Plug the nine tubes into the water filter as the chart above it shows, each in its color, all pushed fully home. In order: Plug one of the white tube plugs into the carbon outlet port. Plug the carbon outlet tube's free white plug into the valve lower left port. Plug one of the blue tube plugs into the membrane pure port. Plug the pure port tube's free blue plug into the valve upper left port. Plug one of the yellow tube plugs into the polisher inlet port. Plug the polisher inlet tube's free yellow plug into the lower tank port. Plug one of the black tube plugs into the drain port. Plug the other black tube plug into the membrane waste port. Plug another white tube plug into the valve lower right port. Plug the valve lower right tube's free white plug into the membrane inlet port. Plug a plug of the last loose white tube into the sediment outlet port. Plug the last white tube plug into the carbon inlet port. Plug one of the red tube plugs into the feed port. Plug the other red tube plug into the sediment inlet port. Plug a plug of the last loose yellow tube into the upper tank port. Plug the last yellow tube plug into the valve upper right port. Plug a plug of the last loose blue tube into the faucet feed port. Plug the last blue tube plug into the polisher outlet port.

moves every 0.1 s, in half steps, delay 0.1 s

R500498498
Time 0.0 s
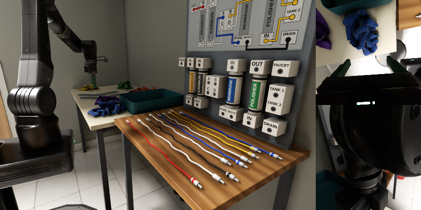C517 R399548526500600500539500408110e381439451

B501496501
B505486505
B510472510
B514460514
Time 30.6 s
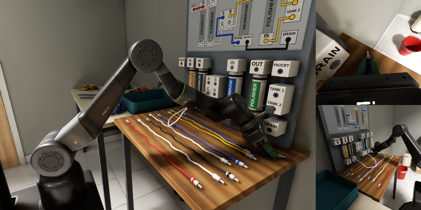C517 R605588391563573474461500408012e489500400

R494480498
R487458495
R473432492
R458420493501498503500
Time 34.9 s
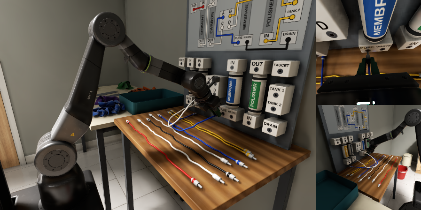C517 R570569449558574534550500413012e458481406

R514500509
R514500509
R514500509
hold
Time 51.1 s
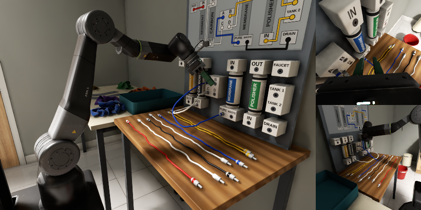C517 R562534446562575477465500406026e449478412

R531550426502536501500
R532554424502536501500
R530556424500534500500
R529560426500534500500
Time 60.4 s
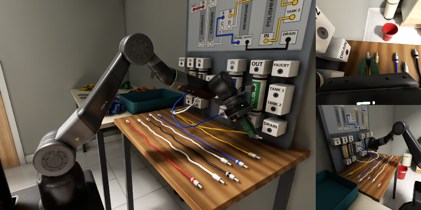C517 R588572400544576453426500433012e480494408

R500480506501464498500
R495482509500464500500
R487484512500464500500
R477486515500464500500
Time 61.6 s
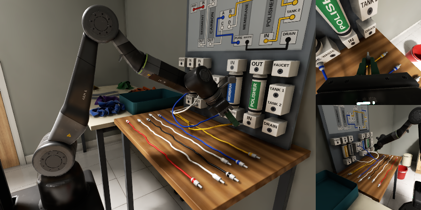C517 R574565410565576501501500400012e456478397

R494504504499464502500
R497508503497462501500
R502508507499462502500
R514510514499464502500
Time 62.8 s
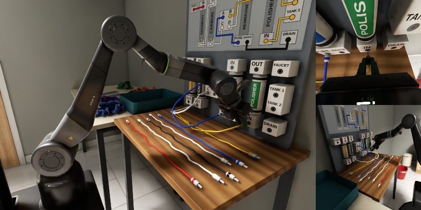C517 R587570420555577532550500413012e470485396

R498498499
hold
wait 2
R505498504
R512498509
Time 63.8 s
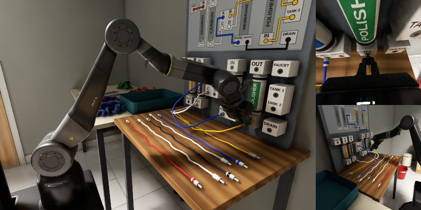C517 R590570421554578531550500413012e472486397

R529500519
R537500522
R535502521503500492500
hold
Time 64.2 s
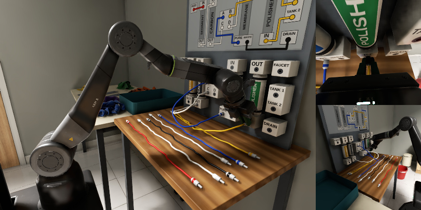C517 R591570422553579531550501413012e475488398

R521500514503500491500
R511500506503500492500
R502498501
R496498499
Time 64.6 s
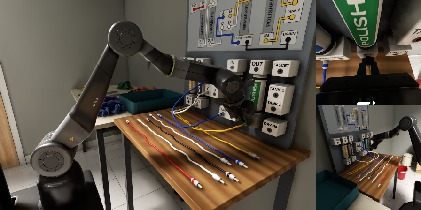C517 R591570422554578531550500413012e474488398

R496498501
R496498501
R496498501500500500500
hold
hold
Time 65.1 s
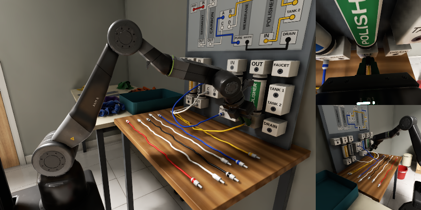C517 R591570422555577531550500413012e473487398

R496498499500500500514
hold
hold
hold
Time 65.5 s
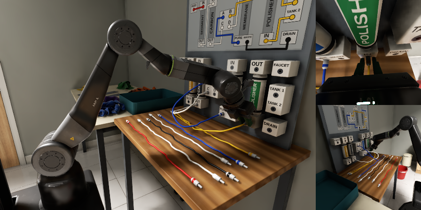C517 R591570422555577531550500413026e473487398

R494496498
R483486494
R467470490500498500500
R444454497499492502500
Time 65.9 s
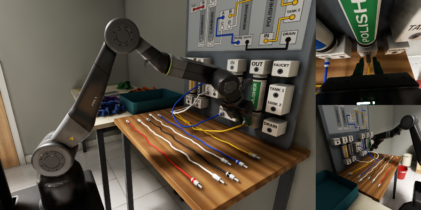C517 R589568421555577532550500413026e472486397

R426444511499486502503
R418442527499482502500
R416444538499480502500
R417446542499478502500
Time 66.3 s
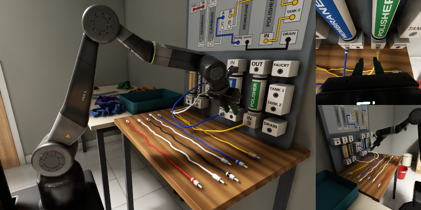C517 R573556424551578537559500419029e458478395

R417446542497478501500
R416446544497478501500
R415448546499478502500
R419454553501478503500
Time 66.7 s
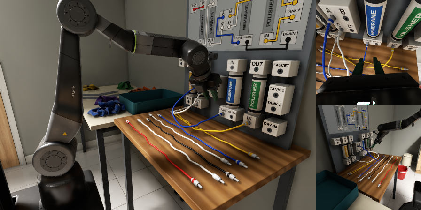C517 R554544434544579544572499430029e442473393

R422460561499476502500
R425470571500478500500
R430478577502478501500
R438488584502480501500
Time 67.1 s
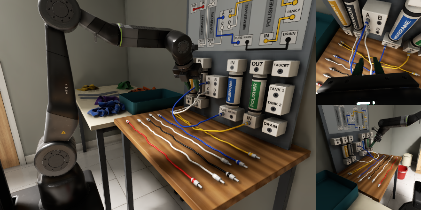C517 R537537448535579550582499443029e431470391

R446498591502482501500
R455510594502482501500
R463518595503484499500
R469524597503486499500
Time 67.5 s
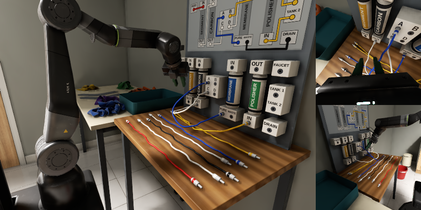C517 R526537468528579555589500455029e429470393

R473528597503488499500
R480534595503486499500
R484540592504484499500
R491548590504482499500
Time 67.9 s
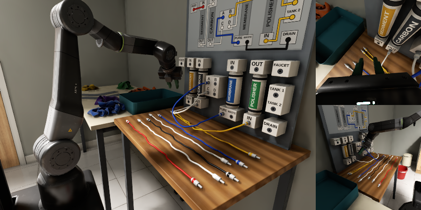C517 R521545490522578559594500465029e434472402

R496554588503480499500
R504562578503476499500
R511568568502472501500
R523576553500470500500
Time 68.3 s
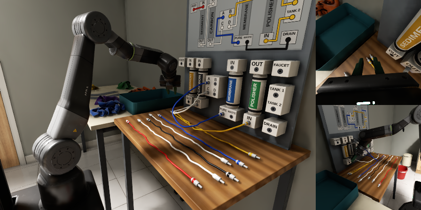C517 R520558509512577563598500481029e444478415

R531578539500468500500
R528562523502474501500
R520542509503482499500
R510518502501490498500
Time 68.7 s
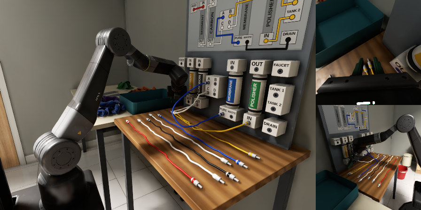C517 R527573517498577564600500502029e458488427

R503504499
hold
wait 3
R499498496
hold
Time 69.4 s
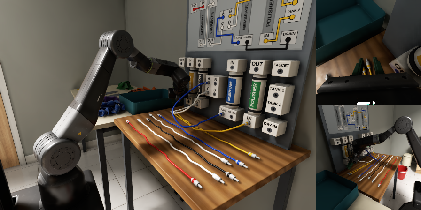C517 R527575517497577564600500505029e460490429

R501498498
hold
hold
R499498497
R501506492500498500492
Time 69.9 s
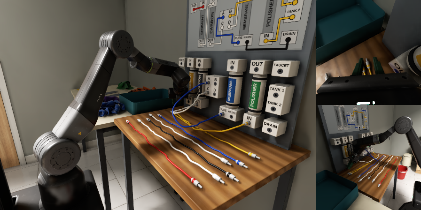C517 R528575517497577564600500505029e460490429

R502518482500496500500
R505532474500496500500
R506544472500494500500
R506546479
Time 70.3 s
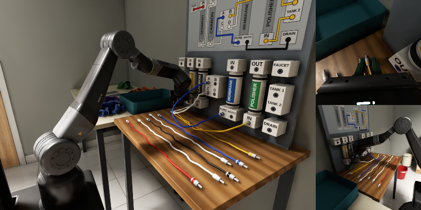C517 R528579514496577564600500507021e462491428

R502538488500498500500
R499524496
R498512499
R495504502
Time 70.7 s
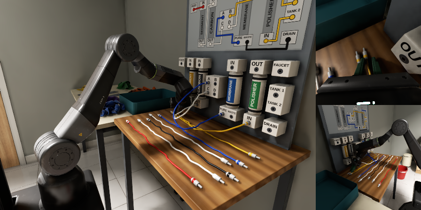C517 R529588511494577564600500510021e466493429

R487498506
R484498513
R489498519
R496500518
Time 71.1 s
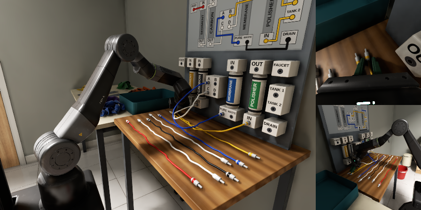C517 R527588513494577564600500510021e465493430

R498500512
R497500508500500500479
hold
R500500500
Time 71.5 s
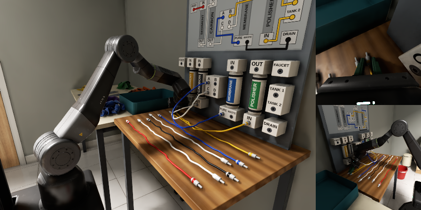C517 R527588516494577564600500510021e465494432

hold
hold
hold
hold
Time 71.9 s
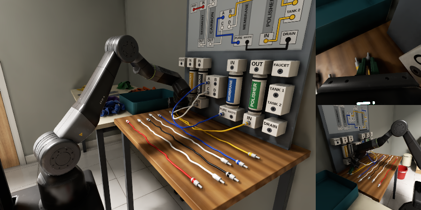C517 R527588516494577564600500510012e465494432

hold
R500478500
R497452497500502500500
R481430482500508500500
R464426464500516500500
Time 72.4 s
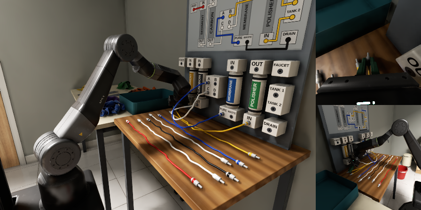C517 R527584516494577564600500509012e463493430

R448450445500524500500
R434484431500532500500
R427502427500534500500
R426506424500534500500
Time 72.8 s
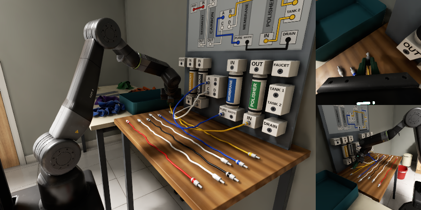C517 R516574505506577564600500491012e448480418

R428508423500534500500
R431508420500534500500
R440504412500536500500
R451498406497534501500
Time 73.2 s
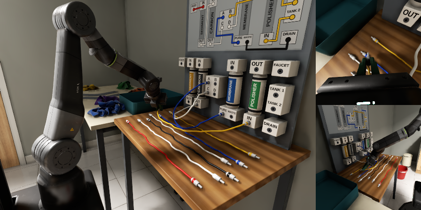C517 R500575487523576561594500465012e431472404

R469492399497532501500
R486490393500532500500
R501486392500528500500
R514480392499526502500
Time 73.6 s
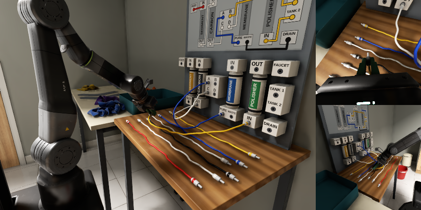C517 R493574465537576553582500443012e418469388

R528476393499524502500
R538476397497520501500
R544474401497516501500
R550472403497516501500
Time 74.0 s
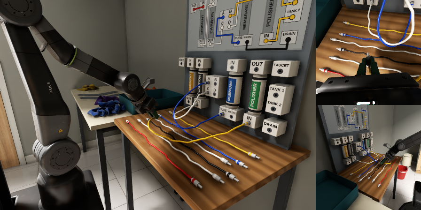C517 R498569442545577546572500430012e408469377

R556470405497514501500
R559470409497512501500
R562470412499512502500
R566470413499510502500
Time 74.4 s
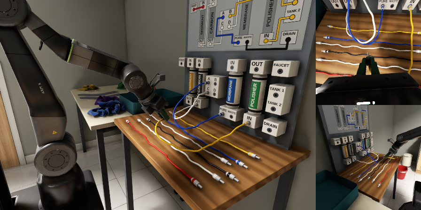C517 R509563421548578541564500423012e404469378

R569470416498510499500
R570470419498510499500
R573472422499510502500
R578472426500510500500
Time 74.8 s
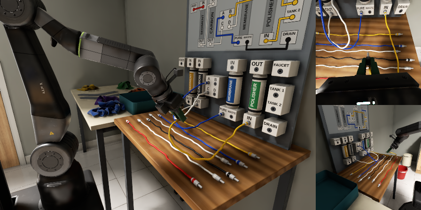C517 R524557403551578537558500419012e411468382

R582472432498510499500
R586474440498508499500
R594478458500506500500
R601480475501506498500
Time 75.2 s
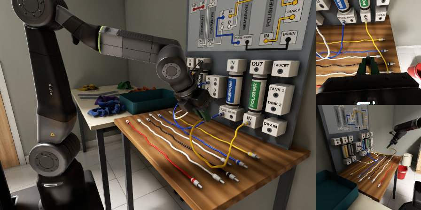C517 R542551388553578533553500415012e426469383

R603486497
R602492518
R600494530501502498500
R596496535
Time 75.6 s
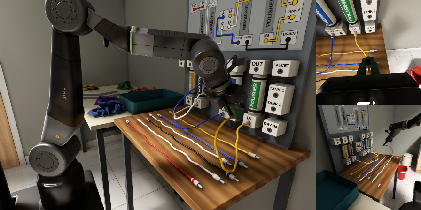C517 R565548386553578532551500414012e446473383

R591498537
R586500538501500496500
R574502537
R560504535
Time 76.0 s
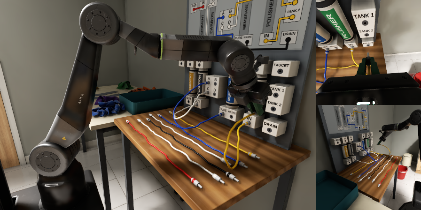C517 R586548394554578532550501413012e464480386

R545502527
R531498520
R514496509
hold
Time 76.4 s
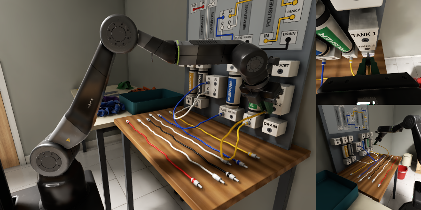C517 R597549401555577532550500413012e473486388

hold
hold
hold
hold
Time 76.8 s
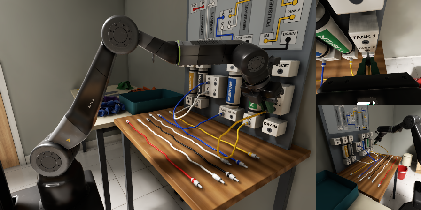C517 R598549401555577532550500413012e474486388

R497498501
R497498503
hold
hold
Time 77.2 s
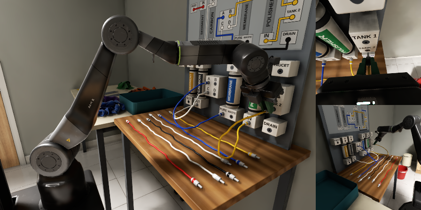C517 R597549401555577532550500413012e474486389

hold
R505498504
R510498508
R513498511
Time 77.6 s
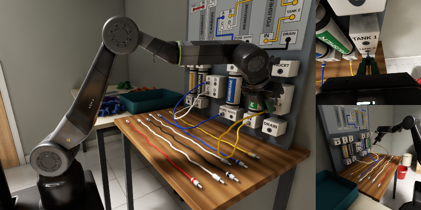C517 R599549402555577532550500413012e474487389

R515498512
R517500512
R524502517501500496500
R527502518502500494500
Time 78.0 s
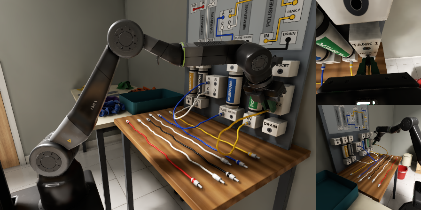C517 R601549403554578532550500413012e477489390

R534504523
R534504523503502492500
hold
R519502513503500492500
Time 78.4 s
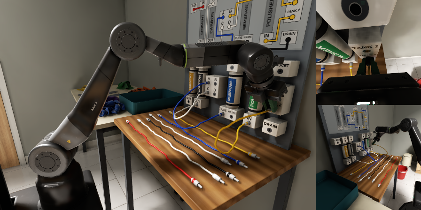C517 R602549404554578531550500413012e479491391

R509500505502500494500
R500498500501500496500
R494498498
hold
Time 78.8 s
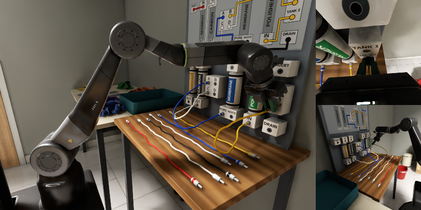C517 R602549404554578531550500413012e478489390

hold
R496498501500500500514
hold
hold
hold
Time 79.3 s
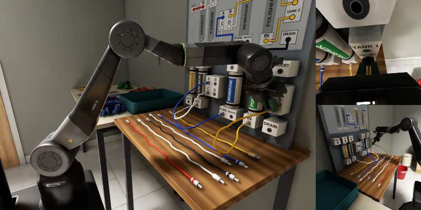C517 R602549404555577532550500413012e478489390

hold
hold
R496496501
R483484494
